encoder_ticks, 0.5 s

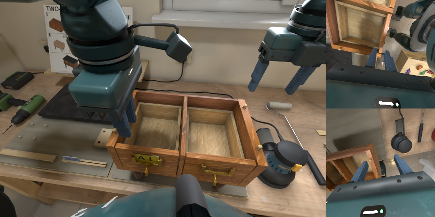R joints 107 47 -85 104 107 -104 59, 427 -201 325, 0 0 -100, 1 -100 0, 74. L joints 120 37 -85 129 123 -91 3, 271 98 330, 0 -2 -100, -100 0 0, 22. Torso joints 489. Base. Head 8 45. Camera 110 11 540, 70 10 -71, 14 -99 0
3269,2579,1085,3230,3260,861,2724,74,3416,2473,1078,3519,3447,1010,2088,22,489,0,0,2048,2138,2561

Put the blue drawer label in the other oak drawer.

3269,2580,1084,3232,3259,861,2725,74,3352,2724,1040,3600,3356,957,1916,22,490,0,0,2048,2140,2561
